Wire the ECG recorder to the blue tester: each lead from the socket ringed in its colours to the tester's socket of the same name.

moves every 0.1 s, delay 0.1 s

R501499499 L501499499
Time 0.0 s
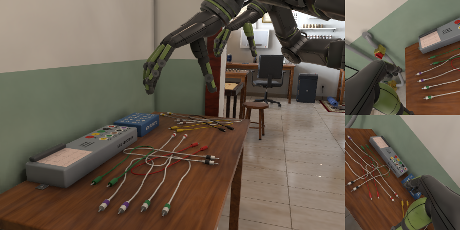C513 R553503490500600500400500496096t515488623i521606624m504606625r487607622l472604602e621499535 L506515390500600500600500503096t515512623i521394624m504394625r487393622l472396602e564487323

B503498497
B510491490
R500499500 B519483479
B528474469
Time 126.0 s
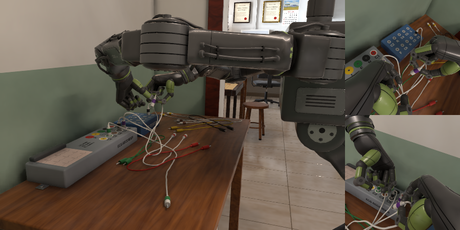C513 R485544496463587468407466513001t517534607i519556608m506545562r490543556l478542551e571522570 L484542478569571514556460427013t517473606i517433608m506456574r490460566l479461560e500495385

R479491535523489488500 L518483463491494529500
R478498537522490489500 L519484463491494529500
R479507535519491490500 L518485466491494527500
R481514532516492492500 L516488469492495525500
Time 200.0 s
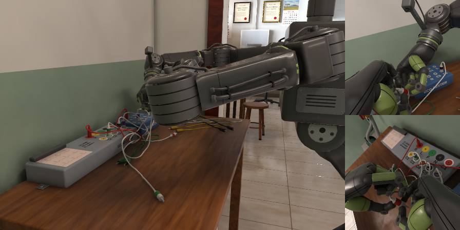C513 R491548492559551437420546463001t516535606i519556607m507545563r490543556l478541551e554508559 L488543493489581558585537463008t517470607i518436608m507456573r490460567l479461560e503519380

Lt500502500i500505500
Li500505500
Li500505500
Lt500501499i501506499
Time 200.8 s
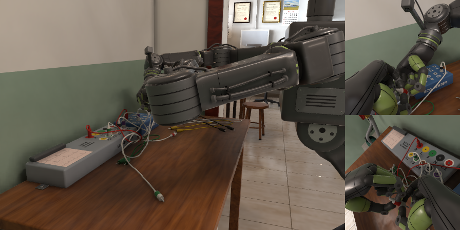C513 R491548492559551437420546462001t516535606i519556607m507545563r490543556l478541551e553508559 L488543493489581557585537463003t518469606i519446608m507457573r490460566l479461560e503519380

Lt502480489i504518487m500500497r500500497
Lt502480488i504519486m500500497r500500497l501499497
Lt502480488i504520486m500500497r500500497
Lm500500497r500500497l500500498
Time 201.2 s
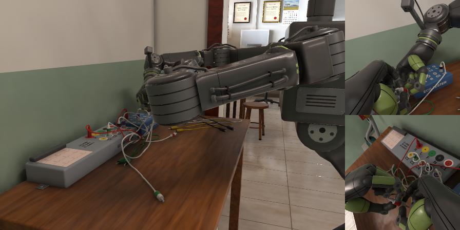C513 R490548492559551437420546463001t516535605i519556607m507545563r490543556l478541551e553508558 L489543493490581558585537463001t518467607i519445609m507456569r490460562l479460556e503519380

Lt502480487m500500497r500500497l500500498
hold
Lt502479487i504521485m500500497r500499497l500499498
hold
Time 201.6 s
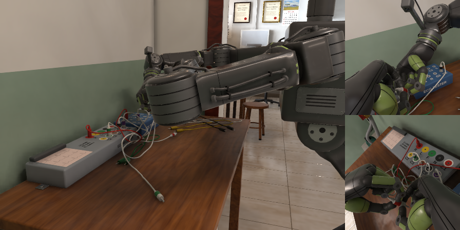C513 R490548492559551437420546463001t516535605i519556607m507545563r490543556l478541551e553508558 L489543493490581558585537463001t518467607i519445609m507456566r490460559l479460553e503519380

hold
Lm500499499r500499499l500499499
hold
R501499500500500500500t504508497
Lr499499499
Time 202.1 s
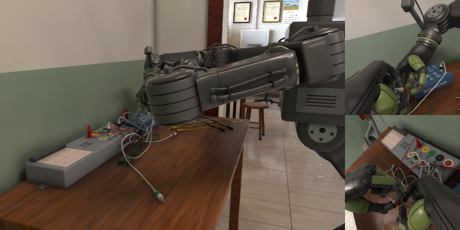C513 R490548492559551437420546463001t516535605i519556607m507545563r490543556l478541551e553508558 L489543493490581557585537463001t518467607i519445609m507455563r490458557l478459552e503519380

hold
hold
R501499500
hold
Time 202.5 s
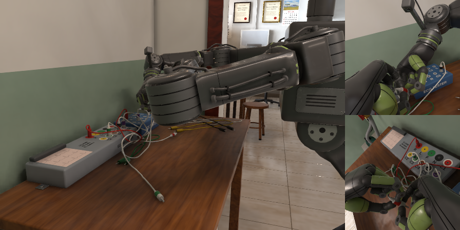C513 R490548492559550437420546463001t517535606i519556607m507545563r490543556l478541551e553508559 L489543493490581558585537463002t518466607i519445609m507455563r490458556l478458551e503519380

hold
hold
hold
Rt502504498i501496498 Lt502481488i504520485m500500499r500499499l500500499
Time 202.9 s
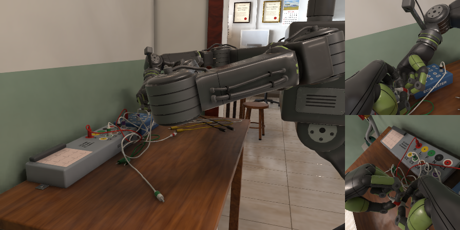C513 R490548492559550437420546463001t518534606i519556607m507545563r490543556l478541551e553508559 L489543493490581558585537463001t517466607i519445609m507455563r490458556l478458551e503520380

Rt500501500i500499500 Lt502483490i503518488
Rt500498500i500502500 Lt502485491i503517489
Rt500496500i499504500 Lt502487493i503515491
Rt500492500i499510499m500499503r500499502l500499501 Lt502488493i503514491
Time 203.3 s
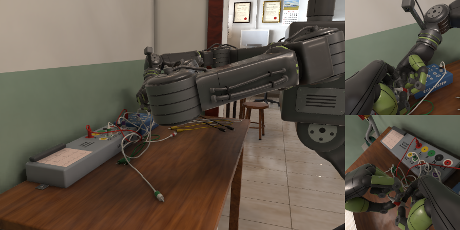C513 R490548492559550437420546463003t517533607i518557608m507545563r490543556l478541551e553508559 L489544493490581558585537463001t517466607i519445609m507455562r490457555l478458551e503520380

Rt500492501i499509500m500499507r500500504l501497503 Li503514491
Rt500497500i499506500m500498507r500499504l501498505
Rm500500506r500497504 L501499500
Rt500502499m500500505r500498504l500500502
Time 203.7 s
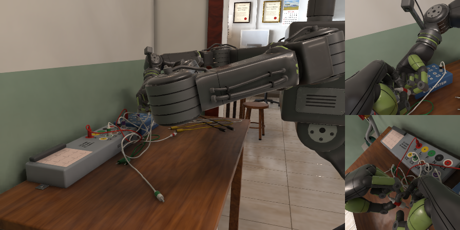C513 R490548492559550437420546463015t517525607i517567607m507543569r490543560l479539554e553508558 L489544493490581558585537463001t517466607i518445609m507455562r490457555l478458550e503520380

Rr500499504l500500502
R501498500
R500497500r500500502l501500502
R498494504m500500501r500500502l501500502
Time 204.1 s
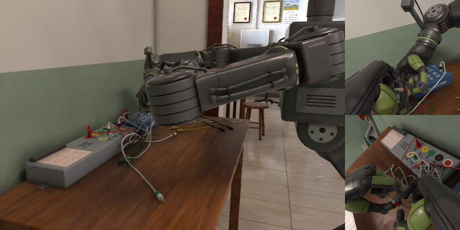C513 R490548492559550437420546463013t517527606i517567607m507543573r490540564l478539557e553508558 L489544493490581558585537463001t517466607i518445609m507455562r490457555l478458550e503520380

R495492511501500501500
R498490519504501504500l500500501 L498498500498501500500t501490494i503512492
R506487525508502507500 L493497502495502501500
R519483529514504510500 L485495506491504502500
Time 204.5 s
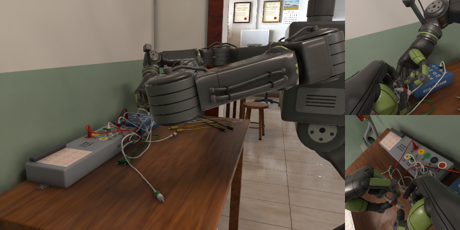C513 R489546497557553438418545464013t517527606i517567608m507543574r490540566l479539559e554506559 L488544493490582557585537462002t517467607i518445609m507455562r490457555l478458550e503519380

R532482530520505513500e543466535 L475492509485507503500
R541481530523506516500 L465489511479509504500t501488494i503513492
R545482529524506517500 L459489513476511505500t501486492i503515490
R547483527525506518500 L455494514476511505500t502484491i504517489
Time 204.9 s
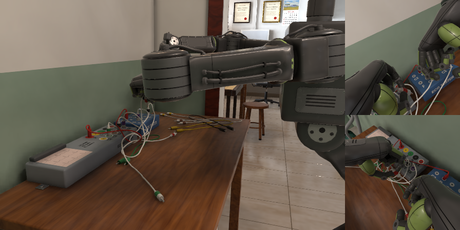C513 R500540510540578452409536482013t517527606i517567608m507543574r490540566l478539559e571493573 L478542496491592539579530447002t517467607i518445609m507455562r490457555l478458550e499508387

R547483526525506518500 L454500514477511504500t502482489i504518487e497474545
R544484525523506516500 L457508513480510504500t502481488i504520485e500484545
R539486522521505514500 L462514511484508504500t503479487i505522484
R532491517517504511500 L471521507487505503500
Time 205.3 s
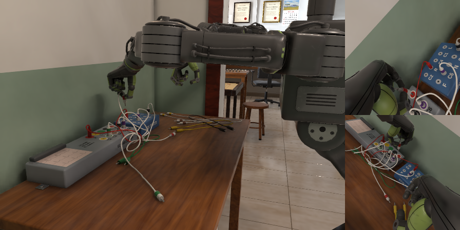C513 R518533524513597481401513501013t517527606i517567608m507543574r490540566l478539559e596486582 L458542502489599508568513428002t517467607i519445610m507455562r490457555l478458550e498496405

R521493511512503507500 L480523504492503502500
R512496505507502503500 L489524501496502502500t503479486
L495522499
L500517499t502480488i504520485
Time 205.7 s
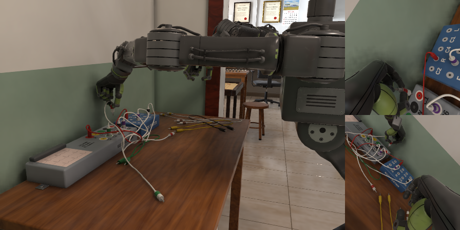C513 R527531531499600499400500507013t517527606i517567608m507543574r490540566l478539559e607487584 L448551504486599495563505423001t517467607i519445610m507455562r490457555l478458550e499500416

L501511498t502485491i504516489
R501499499 L502505499t501489494i502512492
L501501499
hold
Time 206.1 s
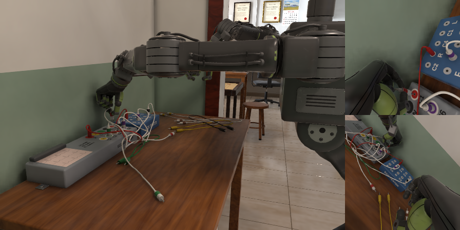C513 R527531531500600499400500507013t517527606i517567608m507543574r490540566l478539559e607487584 L448557504485599495563505422002t517467607i519445610m507455562r490457555l478458550e499503416

hold
hold
hold
R501499498 L500498498t502488493i500513491
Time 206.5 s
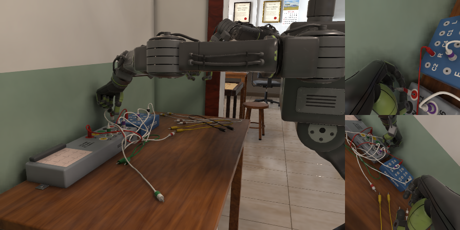C513 R527531531500600499400500507013t517527606i517567608m507543574r490540566l478539559e607487584 L448557504485599495563506422001t517467607i521445610m507455562r490457555l478458550e499503416

L500498497
Lt503487493i501514491
hold
hold
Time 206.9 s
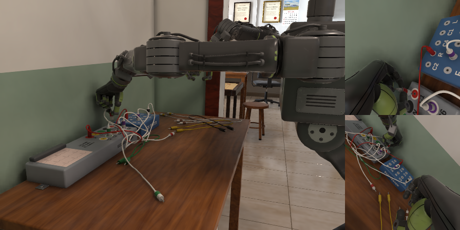C513 R527531530500600499400500507013t517527606i517567608m507543574r490540566l478539559e607487584 L448557504485599495563506423001t517467607i519445610m507455562r490457555l478458550e499503416

hold
hold
L500501499t502489494i503512492
L500503499
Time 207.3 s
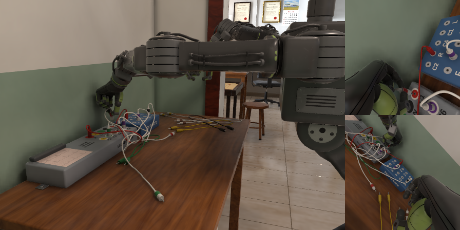C513 R527531530500600499400500507013t517527606i517567608m507543574r490540566l478539559e607487584 L448557504485599495563506423002t518467607i518445610m507455562r490457555l478458550e499503416

L500505499501500501500t501489494
L499506499502500501500
L500506499
L500505499
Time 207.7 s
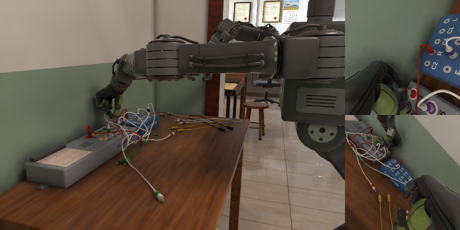C513 R527531530500600499400500507013t517527606i517567608m507543574r490540566l478539559e607487584 L447560504485599497563507423002t518467607i518445610m507455562r490457555l478458550e499505416

L501503499
L501502499
L501502499
R500499498 Lt502488494i503513492
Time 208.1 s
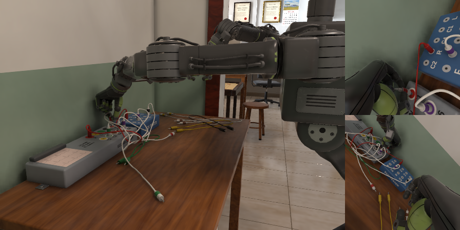C513 R528531530500600499400500507013t517527606i517567608m507543574r490540566l478539559e607487584 L447561504484599497563508423002t518467607i518445610m507455562r490457555l478458550e499506416

Lt502486492i504515490
Lt502484491i504517489
Lt502481489i504519486
L501504498t502480487i505521484
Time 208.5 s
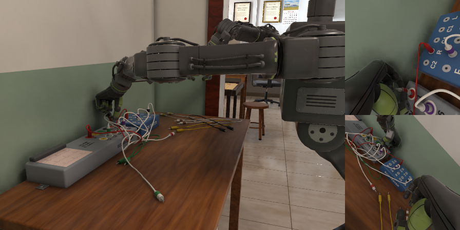C513 R527531530500600499400500507013t517527606i517567608m507543574r490540566l478539559e606487584 L447561504484599497563508423002t518467607i518445610m507455562r490457555l478458550e499506416

L501507498t503479487
L501509498
L501509499
L501511499
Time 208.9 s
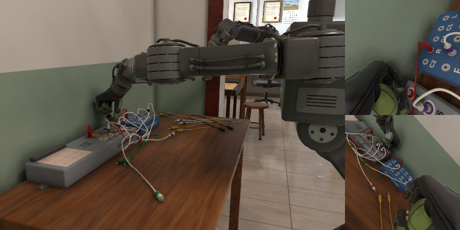C513 R528531530500600499400500507013t517527606i517567608m507543574r490540566l478539559e606487584 L447563504484599497563508423002t517467607i519445610m507455562r490457555l478458550e499507416

L501513498
L501515498
L501517498499500499500
L501516499
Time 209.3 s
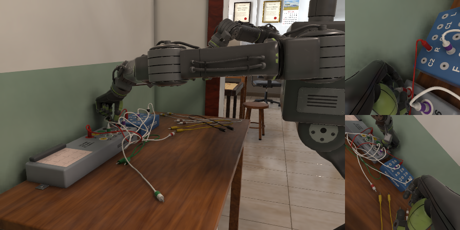C513 R528531530500600499400500507013t517527606i517567608m507543574r490540566l478539559e606487584 L447564504484599498563508423002t517467607i518445609m507455562r490457555l478458550e499508416

L501518498
hold
hold
L500501500t503480489i505521486m500500501
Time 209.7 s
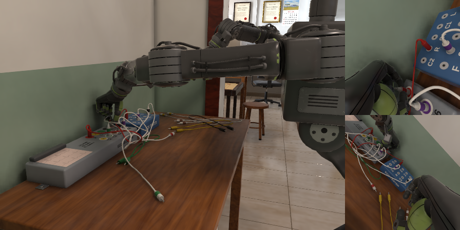C513 R528530530500600499400500507013t517527606i517567608m507543574r490540566l478539559e606487584 L447564504484599498563509423002t517466606i518444609m507455562r490457555l478458550e499509416

L501501499t503487498i502514497m500501503r500501502l501501501
Lt500508514i498489513m500502507r500502506l501501503
Lt497527517i496469515m500501507r500503507l501502508
Lt498529513i497465511m500500507r500502508l500501505
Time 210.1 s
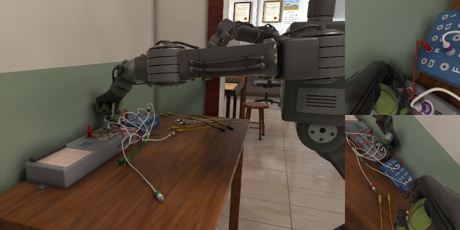C513 R527531530500600499400500507013t517527606i517567608m507543574r490540566l478539559e606487584 L447564504485599497563507423005t518469615i519441618m507457566r490459559l478459553e499508416

L502501499t496525505i497475503m500499508
L504504499t498522501i499491500m499499509r500500502l500500502
L506503501t500520500r500499501
L510500505t502517499m499498506
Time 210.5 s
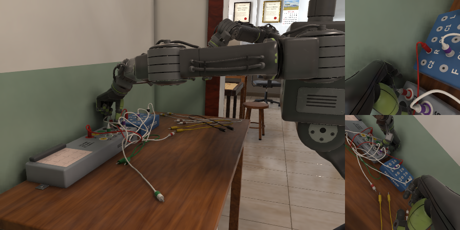C513 R527531530500600499400500507013t517527606i517567608m507543574r490540566l478539559e606487584 L448563505485599497563507423045t512494624i515410625m506457574r490460565l478460558e499508417

L514495508t503512499r500500501l501500501
L516489509t504508499m500499503
L515484508t504505499m500500501
L513479505t506502500m501501497
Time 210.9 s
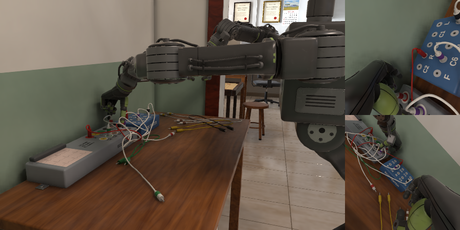C513 R527531530500600499400500507013t517527606i517567608m507543574r490540566l478539559e606487584 L452561507485599496563507423057t510504624i515410625m506455579r490460566l479461559e499506417

L512476504t508499500m501501496
L511476504t510496501
L509477504t509496501e501485503
L509476504t509496501
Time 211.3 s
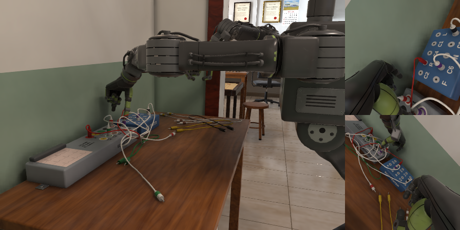C513 R527531530500600499400500507013t517527606i517567608m507543574r490540566l478539559e607487584 L456553509484599497563507422055t513503624i515410625m507456575r490460566l479460559e499503417

R501499499 L509477503t507495500
L507480501t501495500
R500499498501500500500 L505484500t496497500
L504489499t495499500
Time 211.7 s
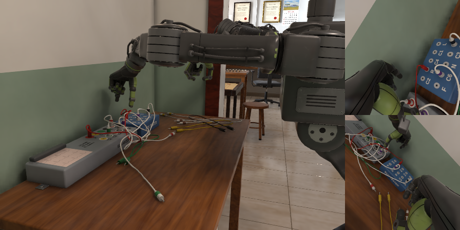C513 R528531530500600499400500507013t517527606i517567608m507543574r490540566l478539559e607487584 L459544510485599497563507422049t520497624i515410625m507457575r490460566l479460559e499497418

L503493499
L501495499t498500500
hold
hold
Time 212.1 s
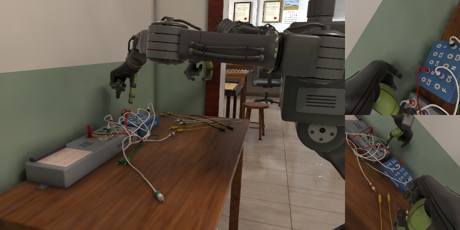C513 R527531530500600500400500507013t517527606i517567608m507543574r490540566l478539559e606487584 L460542510485599496563507423049t515497624i515410625m507457575r490460566l479460559e499496417

hold
B496500500
B483499501
B469498501
B461497501
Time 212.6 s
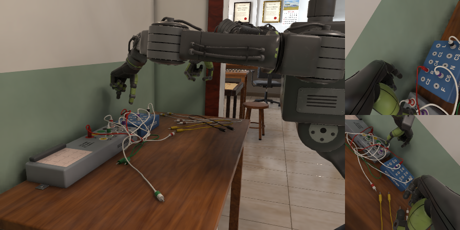C513 R529531530501600500400501507013t517527606i517567608m507543574r490540566l478539559e609487583 L461543510485599496563506423049t515497624i515410625m507457575r490460566l479460559e502495417

B464498500
B477499500
hold
hold
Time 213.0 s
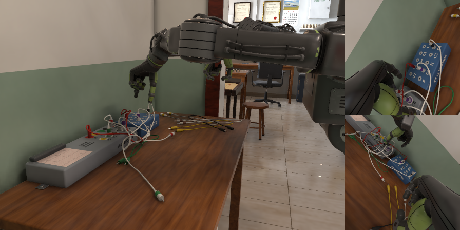C513 R546530525499600500400499507013t517527606i517567608m507543574r490540566l478539559e622487579 L478540505484599497563508423049t515497624i515410625m507457575r490460566l479460559e516495413

hold
hold
R506496498
hold
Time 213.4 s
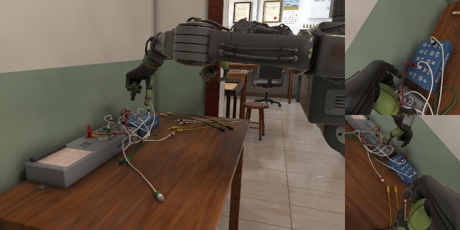C513 R542531526501600500400501507013t517527606i517567608m507543574r490540566l478539559e621487579 L474543506485599496563506423049t515497624i515410625m507457575r490460566l479460559e515496413

hold
hold
hold
hold
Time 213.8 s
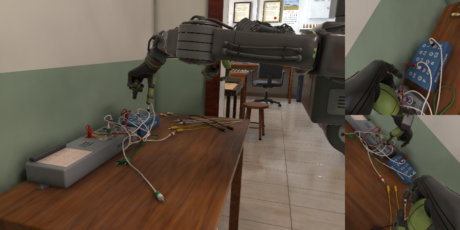C513 R543531526500600500400500507013t517527606i517567608m507543574r490540566l478539559e622487579 L476542505485599496563507423049t515497624i515410625m507457575r490460566l479460559e516496413

R497498494498500503500 L503499491500497500500t501495496i500508490
R490498489494501506500 L505500482501494499500t501489489i501512482
R480498480489501510500 L507503467502489499500t500489483i501510484
R471498473485502514500 L510506455502484498500t500491487i501509492
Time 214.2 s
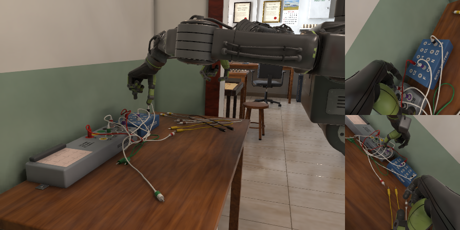C513 R541531524496600496400496507013t517527606i517567608m507543574r490540566l478539559e621487579 L476542502485599496566507426038t516491620i515419616m507457575r490460566l479460559e515495410

R463499466481502517500 L513507444502480497500t500491492i501510498
R459499462479502520500 L515508437502477496500t501491498i501505500e501500454
R462500464479502519500 L516507434502476496500t501496499i501505500e505497451
R468499468481502517500e473523495 L516504434503476496500i500503500
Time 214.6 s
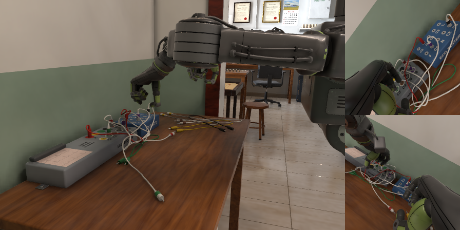C513 R525530509473592471404476514013t517527606i517567608m507543574r490540566l478539559e612492579 L481545480490599496585507447020t516478607i517430608m507457575r490460566l479460559e514496391

R477500477486502513500 L516502434503476497500
R485498485492501509500 L515500435503476497500t500497500i500502500
R493500493496501504500 L516503435503476497500t500496500i500501500
L516506435503476497500t500499500i500502500
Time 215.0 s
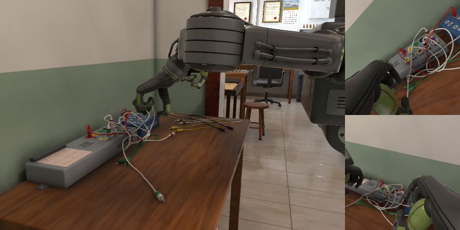C513 R513530499457577454410463522013t517527606i517567608m507543574r490540566l478539559e603500577 L488547452495600500598505480017t517477606i517433608m507457575r490460566l479460559e519496370

L516512436503477498500t500495498i501506497m500500498r500500498l500500499
L516517437503477498500t500499499i500502499m500500499r500500499l500501500e528508457
L516522439503478499500t501499500i500498500e530509461
L515525442502479499500t500501501i499496502m500500501r500500501l500500501e532510463
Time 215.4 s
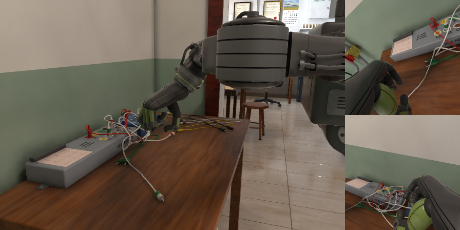C513 R513530498455576453410462523013t517527606i517567608m507543574r490540566l479539559e603501576 L494552425497600504599502515010t517472605i518437606m507457573r490460565l479461559e530500350

L513528450502482499500t500500501e530510471
L510529461502486500500e525509478
L507527476501491500500
L504524488500495500500
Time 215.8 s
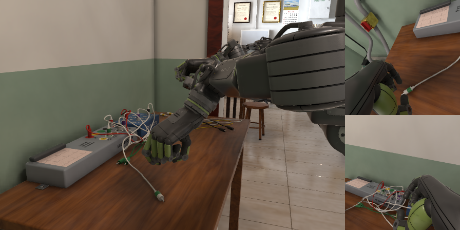C513 R513530498455576453411462523013t517527606i517567608m507543574r490540566l478539559e602501576 L499564404496600508591500541013t517473606i517433608m507457574r490460566l478461560e543504336

L502518496
L501511499
L501504500
hold
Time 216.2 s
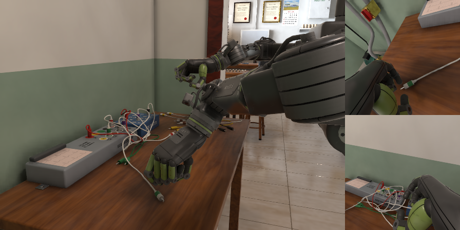C513 R513530498455576453410462523013t517527606i517567608m507543574r490540566l478539559e602501576 L500572400496600508589500545013t517473607i517433608m507457574r490460566l478461560e544506335

hold
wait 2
R501499501 L501499502
hold
hold
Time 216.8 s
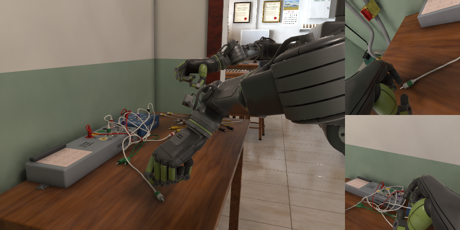C513 R513530498455576453410462523013t517527606i517567608m507543574r490540566l478539559e602501577 L500572401496600508589500545013t517473607i517433608m507457574r490460566l478461560e544507336

R502499501
hold
hold
L498501498
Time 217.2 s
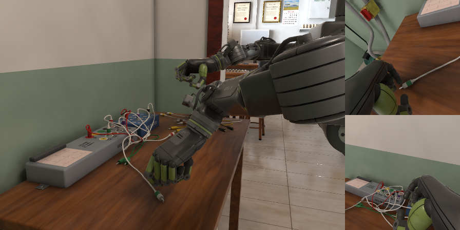C513 R513530498455576453411462523013t517527606i517567608m507543574r490540566l478539559e603501577 L500573401496600508589500545013t517473607i517433608m507457574r490460566l478461560e544507336

L496504496
L493508493500499500500
L491510491
L493511492
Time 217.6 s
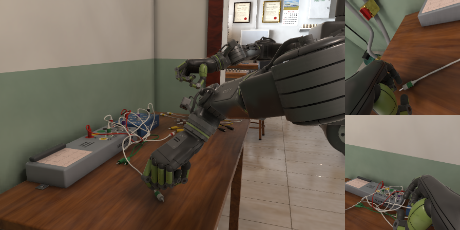C513 R513530498455576453410462523013t517527606i517567608m507543574r490540566l478539559e603501577 L498575399496600508589500545013t517473607i517433608m507457574r490460566l478461560e544507335

L496511495
L498509498
L500507500
hold
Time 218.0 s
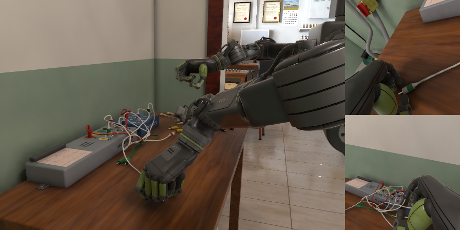C513 R513530498455576453410462523013t517527606i517567608m507543574r490540566l478539559e603501577 L496580397496600508589500545013t517473607i517433608m507457574r490460566l478461560e545508335

L501500501500500500500
hold
L501498500
hold
L501499500
